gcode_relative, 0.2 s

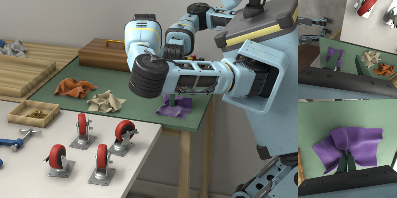R 390 -22 874, 0 0 -100, -28 96 0, 5. L 420 172 1053, 3 -17 -99, 99 11 1, 50. Base. Camera -161 1634 1748, 33 -84 -44, -93 -37 1

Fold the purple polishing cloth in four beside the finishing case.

T1 G91 G1 X0.4 Y-0.7 Z15.2 A0.0 B-0.1 C-0.3 S6.4
